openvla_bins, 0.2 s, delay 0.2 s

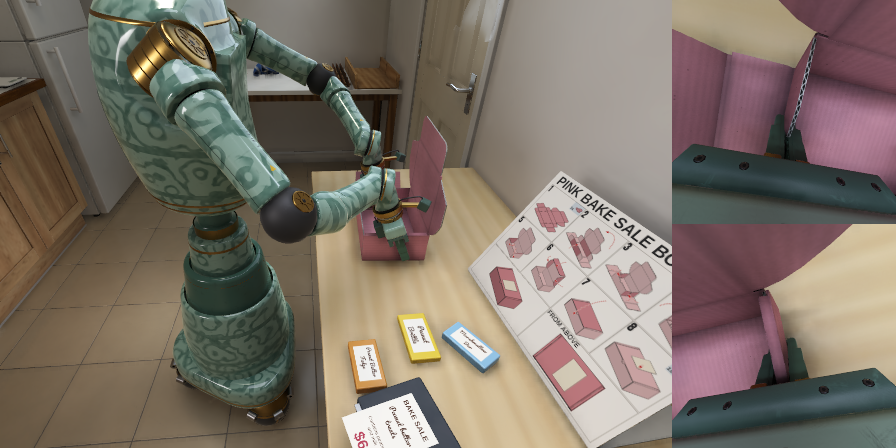R 172 74 913, 36 78 51, 2 54 -84, 12. L 145 -61 1111, 27 78 56, 2 57 -82, 2. Base. Camera 603, 1 -82 -57

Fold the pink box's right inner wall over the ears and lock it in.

128 128 128 128 128 128 23 128 128 128 128 128 128 0 128 128 128
